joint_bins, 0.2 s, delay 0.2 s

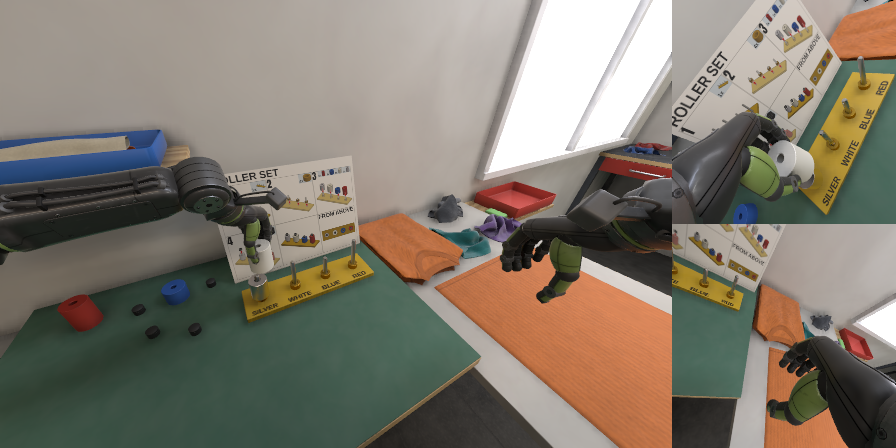R joints 88 76 -50 127 -93 95 -136, 379 -299 231, -1 0 -100, 100 9 -1, 49, tips 14 15 124, 21 79 125, 4 79 125, -13 80 122, -28 81 110. L joints 116 45 -105 105 77 -69 60, 531 173 170, 0 0 -100, -100 6 0, 45, tips 15 -16 124, 22 -75 125, 4 -77 126, -13 -69 122, -28 -88 110. Torso joints 352. Base. Head 0 32. Camera 111 0 495, 85 0 -52, 0 -100 0

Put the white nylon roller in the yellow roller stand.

128 128 128 128 128 129 128 132 128 128 128 128 128 128 128 128 128 128 128 128 128 128 128 124 115 129 116 130 132 124 81 128 128 128 128 128 128 128 128 128 128 128 128 128 128 128 127 128 128 128 128 128
